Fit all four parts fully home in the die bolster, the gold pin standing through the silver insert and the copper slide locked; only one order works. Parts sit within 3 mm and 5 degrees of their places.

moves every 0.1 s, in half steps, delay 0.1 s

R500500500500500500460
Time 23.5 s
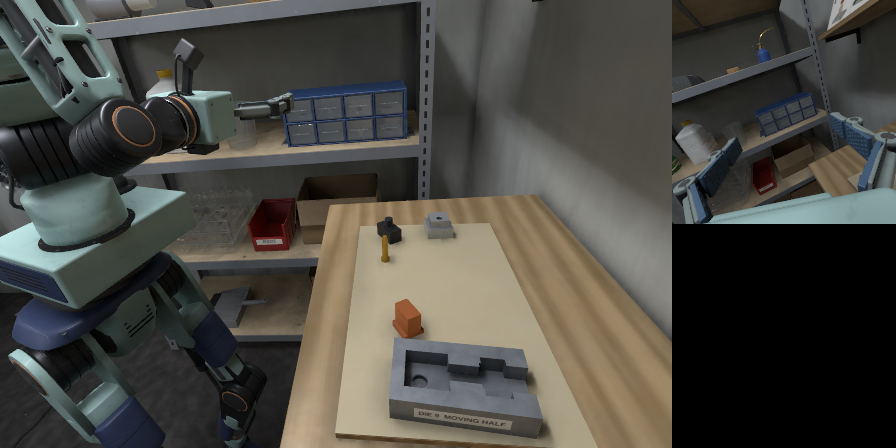C531 R461529411532507595594507468138e402446367

R506506498498502501460
R513514494494504502460
R528528490487510503460
R544546487481516505460
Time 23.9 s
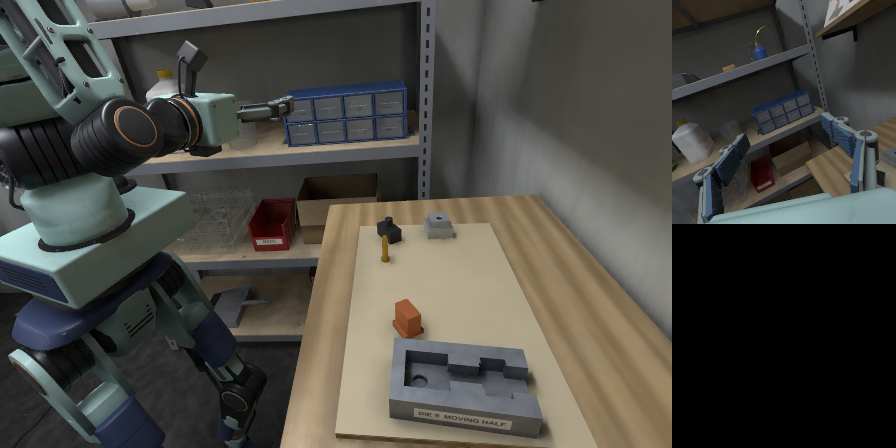C531 R464532410535512593593507464104e403446367

R557558484475518507460
R564564481472520510463
R563566479472524513500
R563566479473524514500
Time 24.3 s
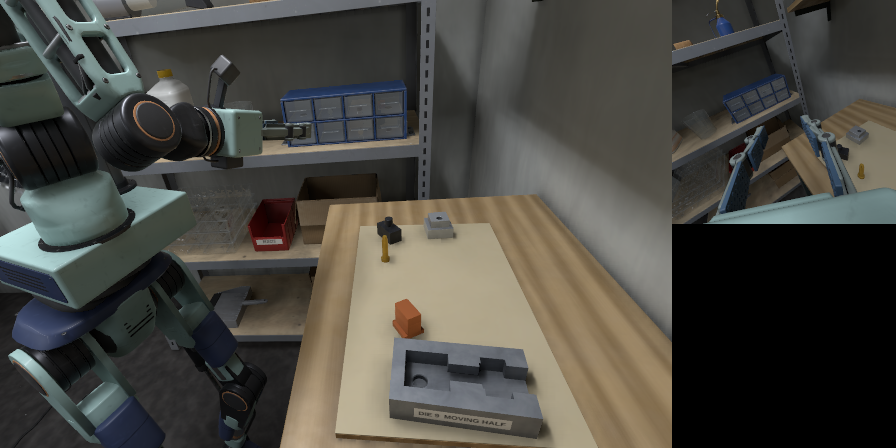C531 R477546406546532583586505450052e405447368

R564566481473524514500
R566568480473524514500
R563566482474524516500
R563566482474524519500
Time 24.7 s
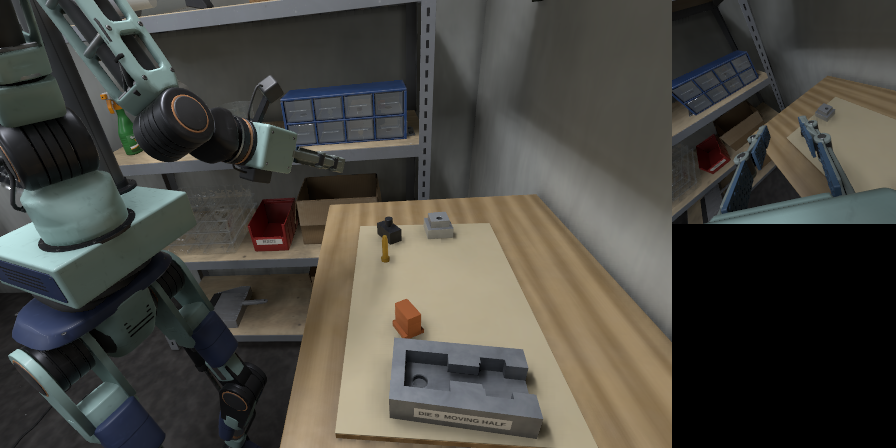C531 R491561402553552567577503436052e410448368

R563568482475524520500
R563568482477524519500
R561564483478522518500
R557560487480520519500
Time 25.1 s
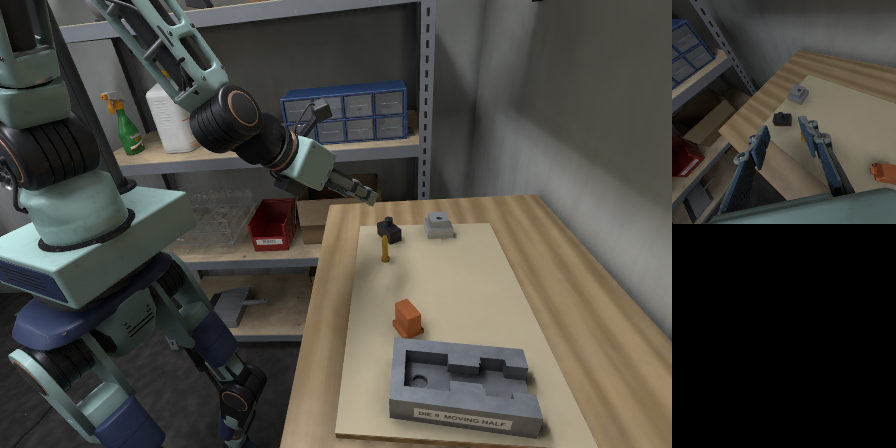C531 R504576399554570547565501424052e420452367

R545550492484516515500
R530536496492510506500
R517520499
hold
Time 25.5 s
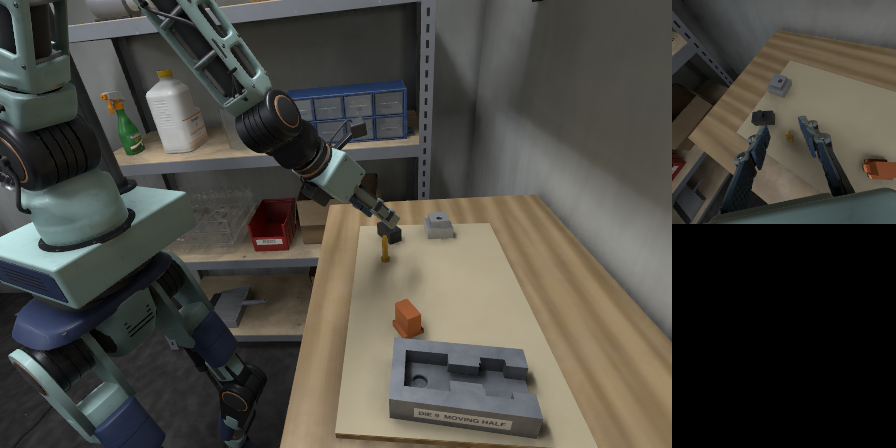C531 R511585398552577538559500419052e428456367

hold
hold
R500500500
R500502500500500500484
R503510503
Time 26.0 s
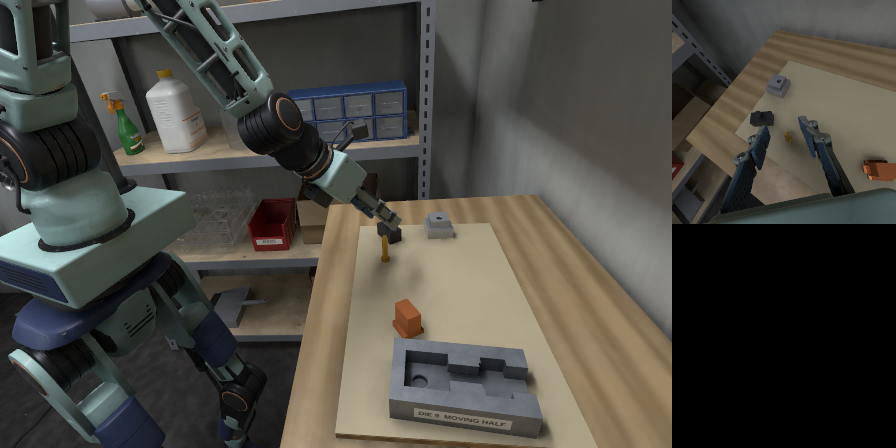C531 R511584398552577538559500419052e428456367

R504520507498500501500
R505534506
R505544506
R504550505
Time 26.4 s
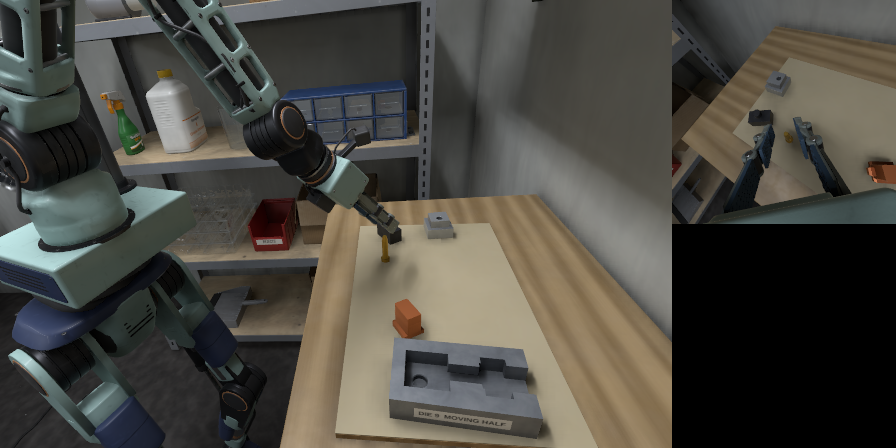C531 R512590399551577537559500419036e434460367

R503546503
R501534502
R500524500
hold
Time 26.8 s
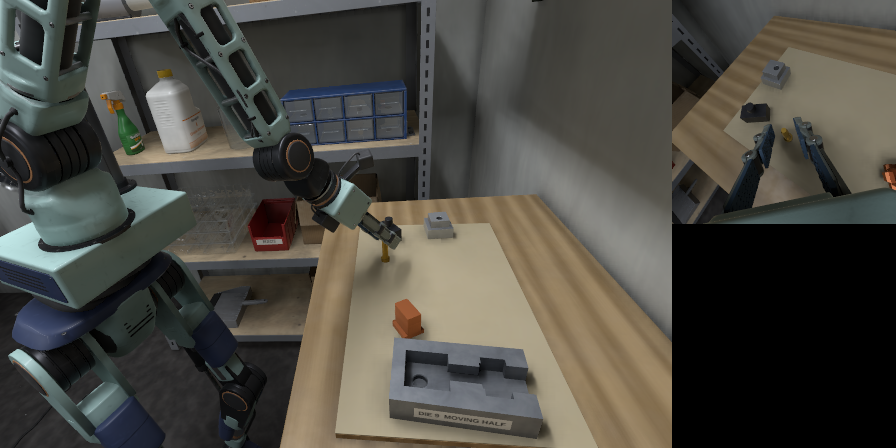C531 R512599399551577538559500419036e441464368

hold
R498500501498500501464
hold
R501500502
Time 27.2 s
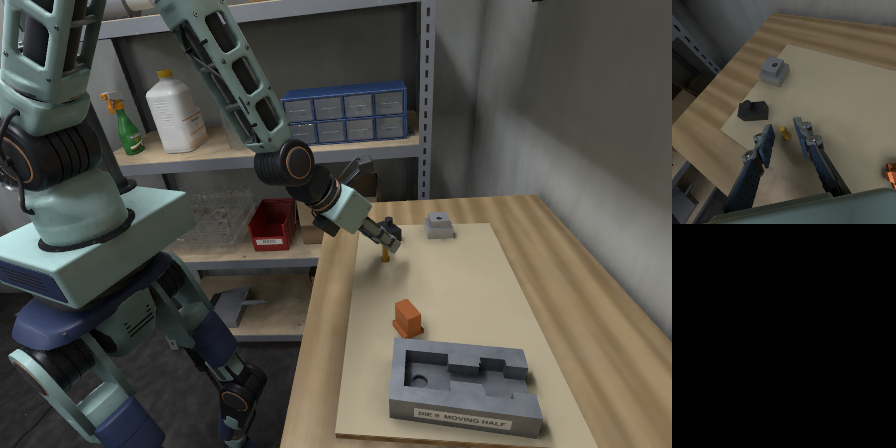C531 R512600399551578537559500419029e441464368

hold
hold
hold
hold
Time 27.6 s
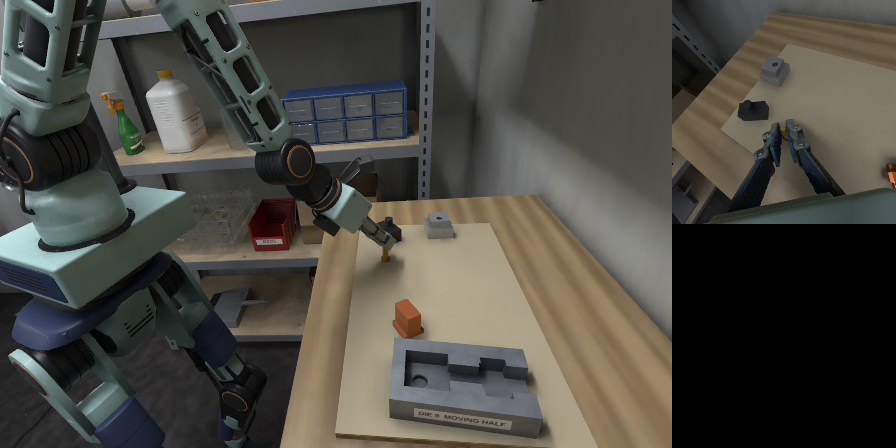C531 R512600400551578537559500419011e441464368

hold
R500486497
R501472492
R500458472500506500500
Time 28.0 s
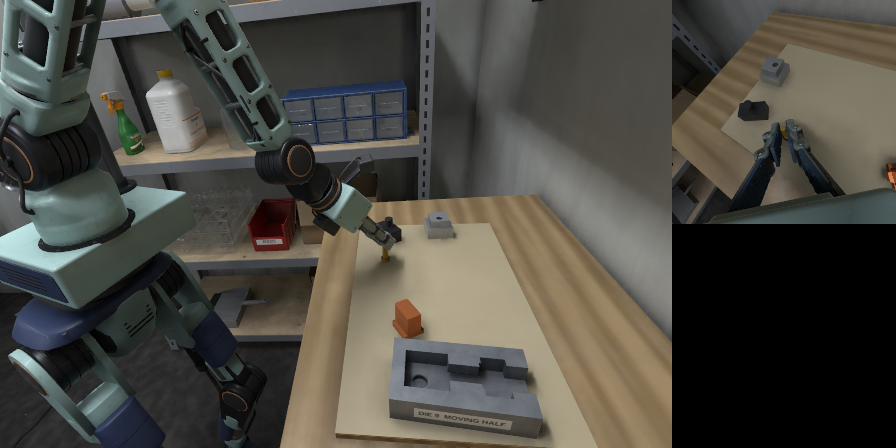C531 R513598399551578537559500419010e439463367

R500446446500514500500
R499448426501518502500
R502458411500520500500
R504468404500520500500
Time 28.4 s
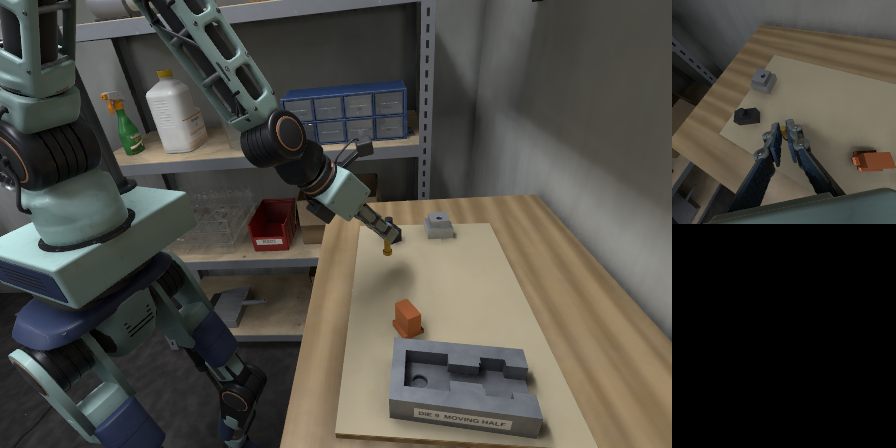C531 R513588386554578531550500414010e428457364

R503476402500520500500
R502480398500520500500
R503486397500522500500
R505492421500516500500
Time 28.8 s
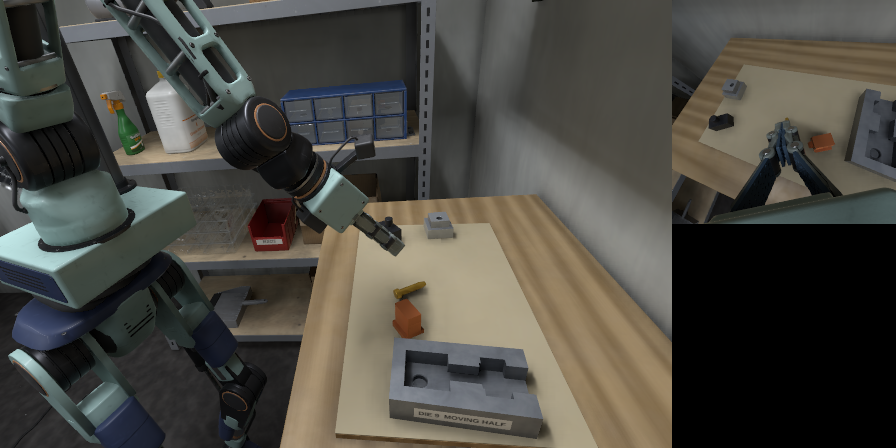C531 R514583365558578523537500407000e423455360

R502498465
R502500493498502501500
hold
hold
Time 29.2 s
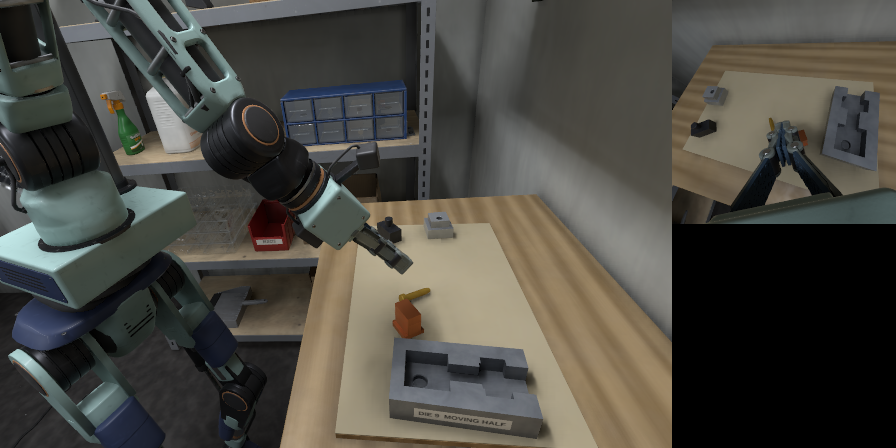C531 R514582357559578520532500405000e423455359

hold
R506502508
R513504515498500504540
R515508519497498515540e522502531
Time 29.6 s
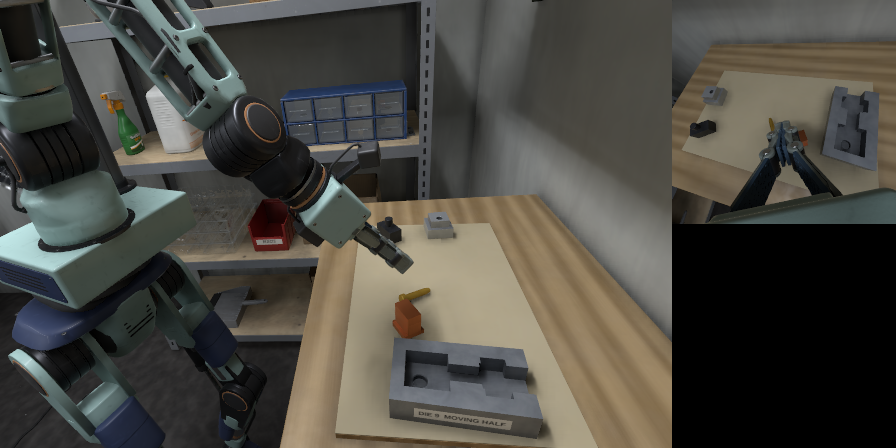C531 R515582358559578519532500405000e424456360

R512512518493496526540
R512516518490496532540
R514518517487496534529
R513520515486496537500
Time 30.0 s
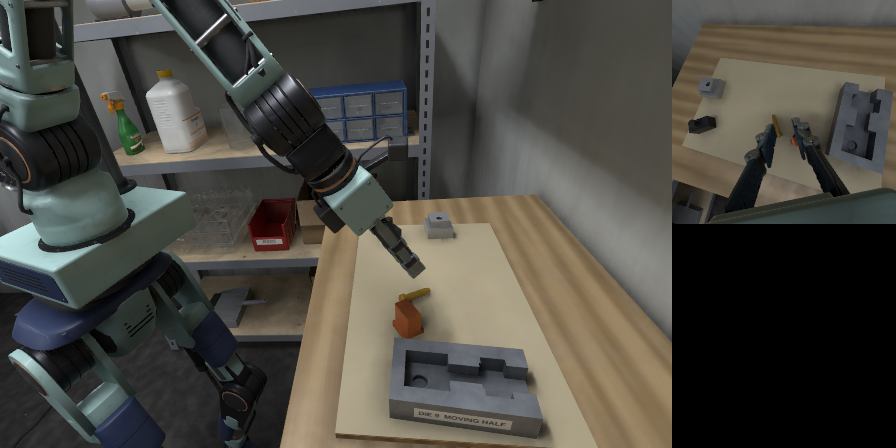C531 R518585362542589516535500406045e433458374

R510520515486498537500
R510520515487498534500
R511520517485496533500
R511522514484496534500e558558558
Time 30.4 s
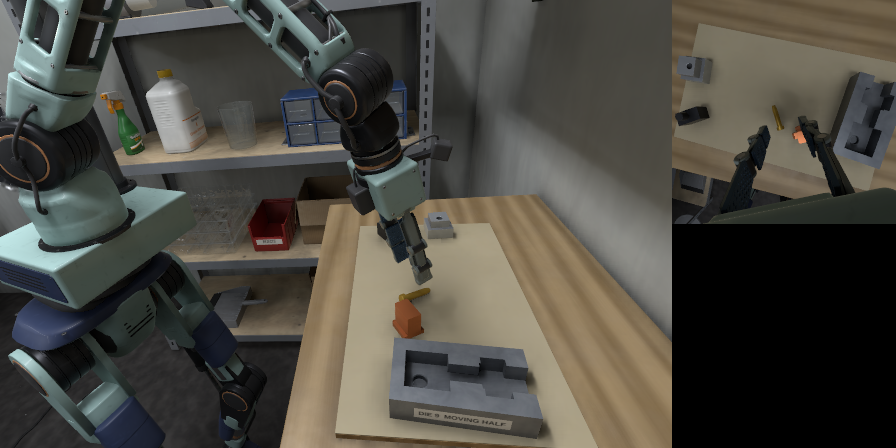C531 R520589365517598507537500407052e446466387

R511520514485496535500e560566554
R511520517487496534500e558572543
R513522515485496533500
R511522514485496533500
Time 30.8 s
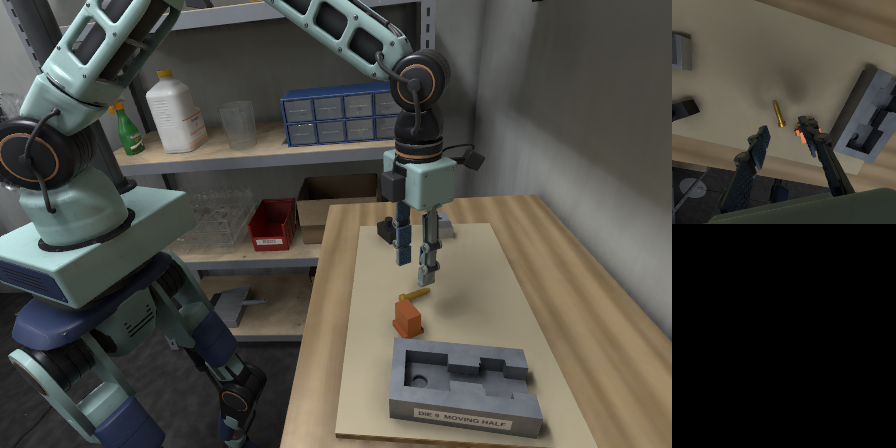C531 R523593368491599496540500408052e458482397

R510522515485496533500
R510522512485496533500
R509520511487496529500
R506520508491498518500
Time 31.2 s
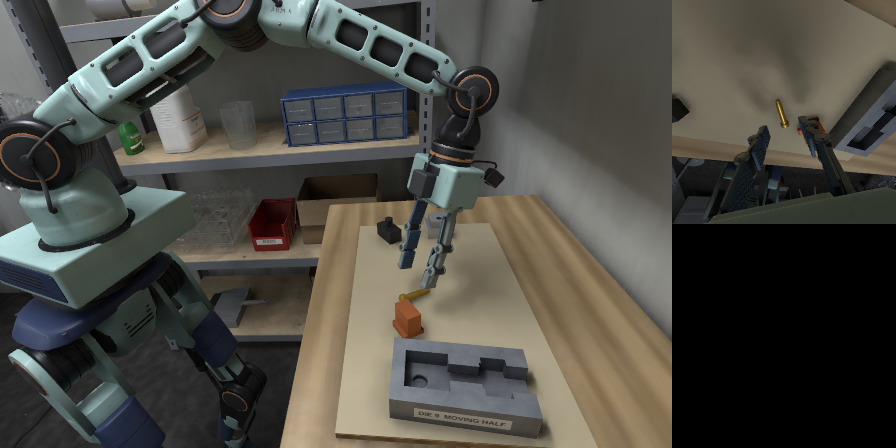C531 R525598371467593484543500410052e469503399

R505520506
R504512505
R503504503500500500500
hold
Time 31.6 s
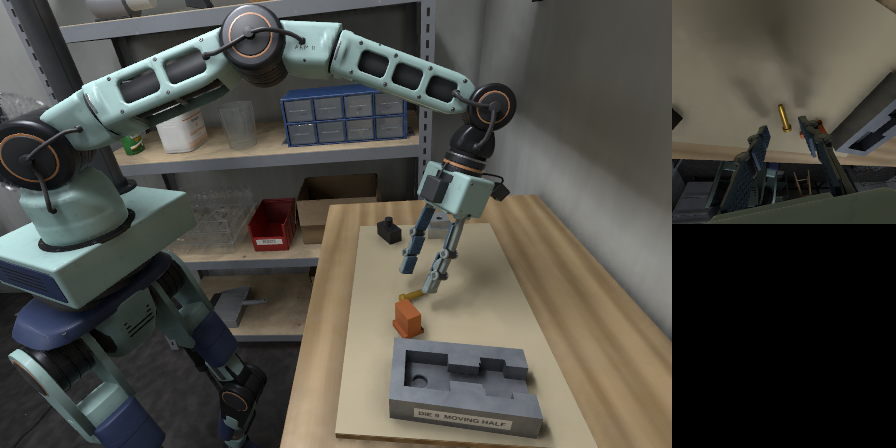C531 R526601372462591481544500410052e471508399

hold
R500506497502500499484
R501512494
R501522494500502500500
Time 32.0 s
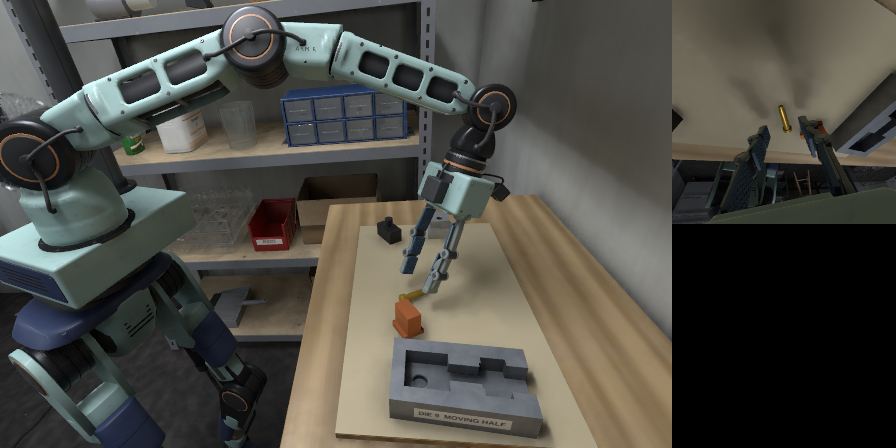C531 R526602372462591482544500410048e471509398

R502528499
R502524499500502500500
R500516500
R500508500
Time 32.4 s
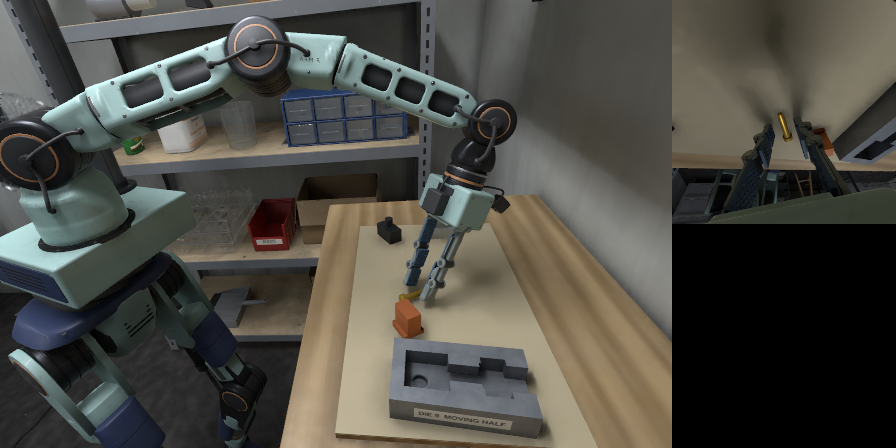C531 R526607371462591482542500409036e472512398

hold
hold
R500500500500500500464
hold
hold
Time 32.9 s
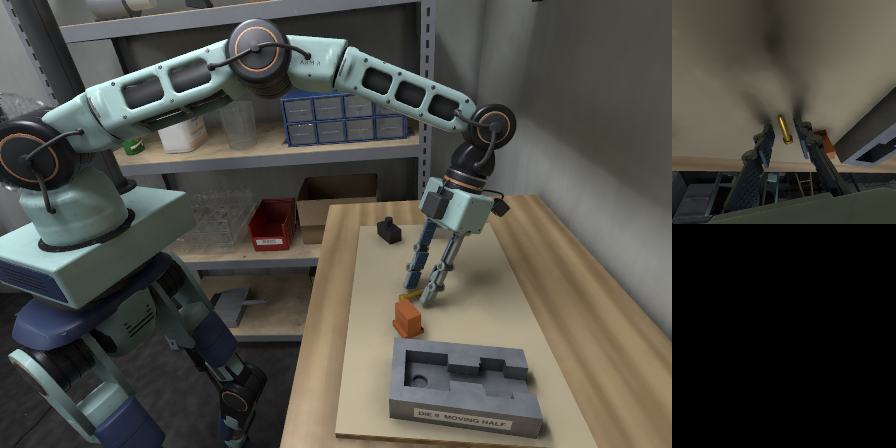C531 R526608372462591482542500409034e472513398

hold
hold
hold
hold
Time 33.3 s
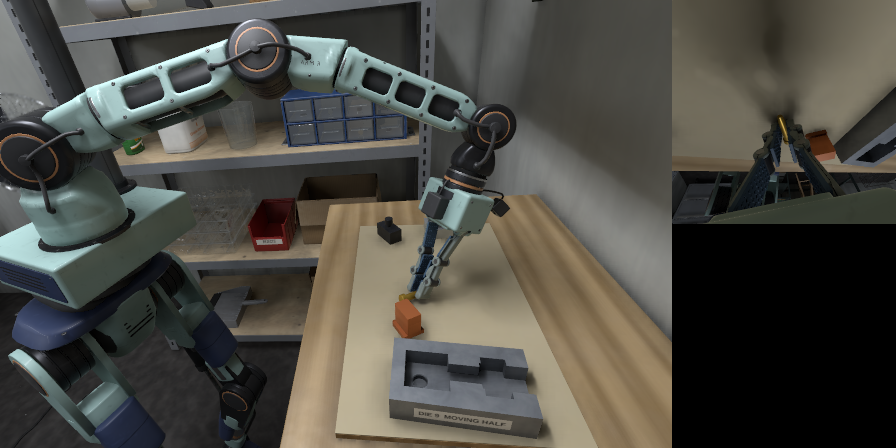C531 R526608372462591482542500409011e472513398

hold
hold
hold
R500484500
R500470500502500499500
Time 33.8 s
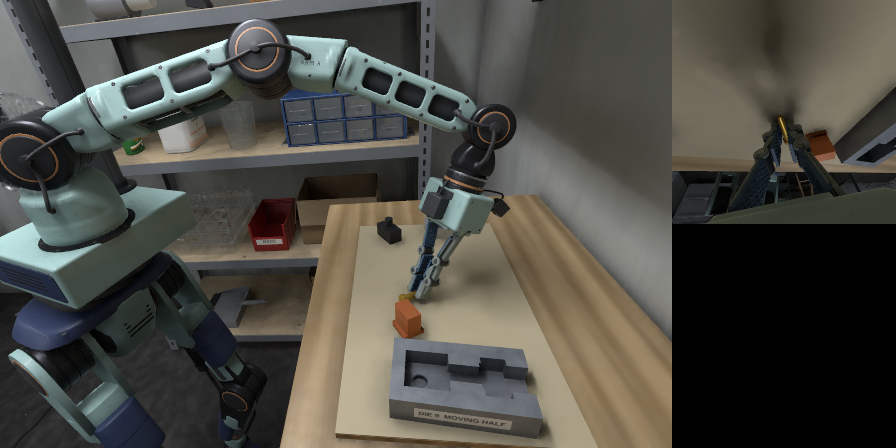C531 R526607372462591482542500409011e472512398

R500466500505504491500
R500472500507506484500
R500480500510510474500
R501488502512512470500
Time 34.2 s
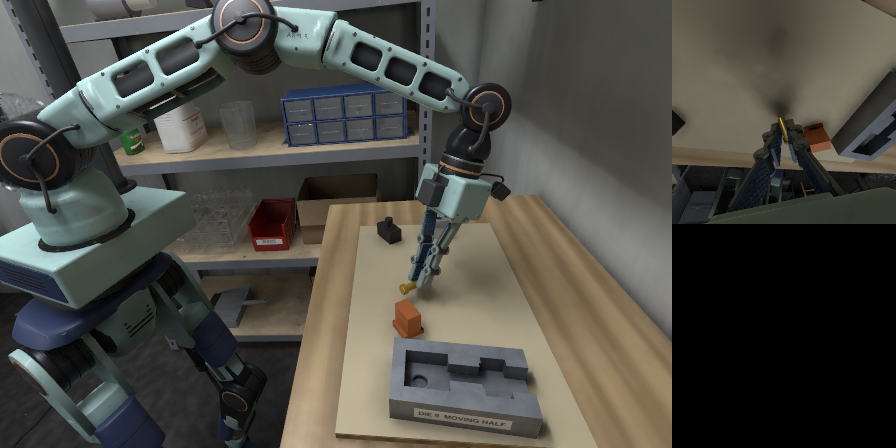C531 R527601371473595489538500407011e467498398

R501492502512512467500
R501494502512512467500
R501494502512512467500
R503492500511514466500
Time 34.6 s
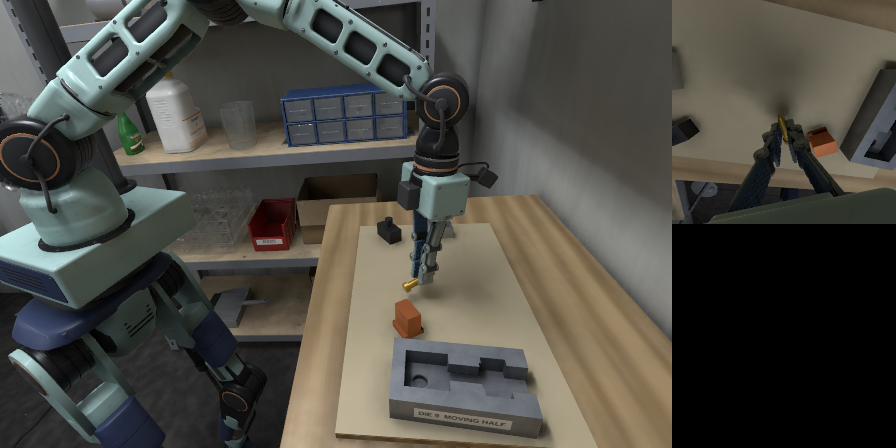C531 R527600372497600499529500404011e458482397

R503492500509514467500
R501492502508512465500
R503494500508512465500
R503492500508512465500
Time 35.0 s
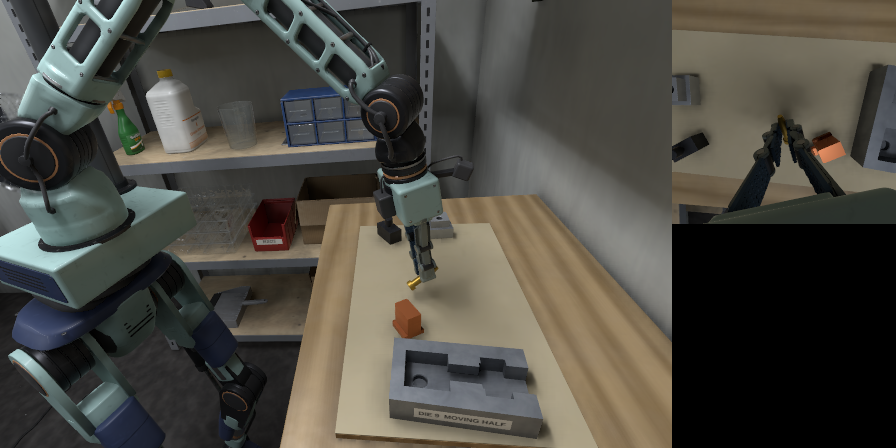C531 R527598372523597504519500402011e450470392

R504492499506512467500
R504494499503512466500
R503494500503510472500
R500496497502508480500
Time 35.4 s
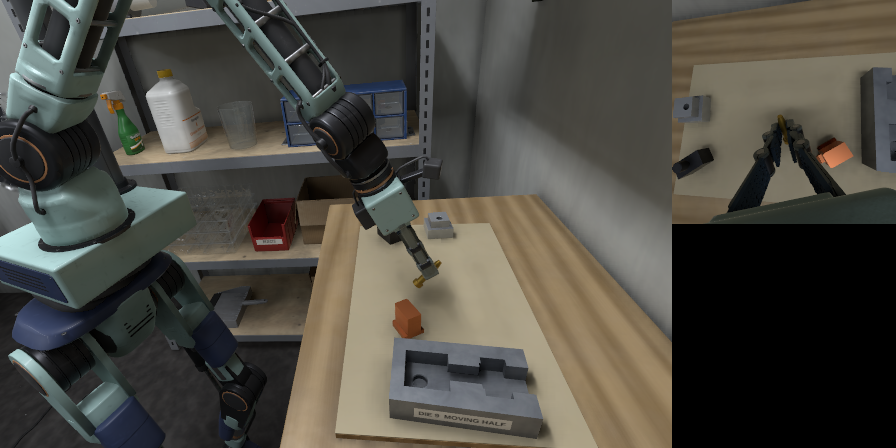C531 R528597373546589504511499401011e442464377

R499500496502506483500
R499500498502506483500e479522373
R502498499501508476500e479540367
R505502503502510467500
